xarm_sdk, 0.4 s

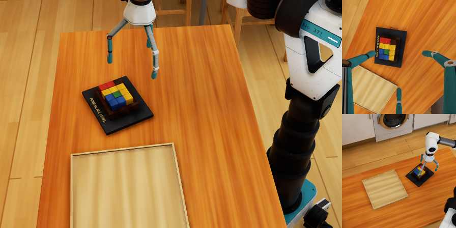R 367 -386 185, 7 -4 -100, -80 59 -8, 144, tips 0 -79 199, 68 39 199, -68 39 200. Base. Camera 982 382 1050, -46 -47 -75, -72 70 0
arm.set_servo_cartesian([367.3, -385.6, 184.9, -175.1, 0.5, -126.6])
arm.set_gripper_position(701)
arm.move_thumb(0.0, -78.6, 199.2)
arm.move_index(67.9, 39.2, 199.4)
arm.move_middle(-67.9, 39.4, 199.7)
base.move(0.0, 0.0, 0.0)

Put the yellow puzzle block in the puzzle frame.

arm.set_servo_cartesian([340.3, -371.0, 212.1, -173.8, 1.0, -126.5])
arm.set_gripper_position(702)
arm.move_thumb(0.0, -78.8, 199.1)
arm.move_index(68.0, 39.0, 199.3)
arm.move_middle(-68.1, 39.6, 199.6)
base.move(-0.2, 0.0, 0.0)
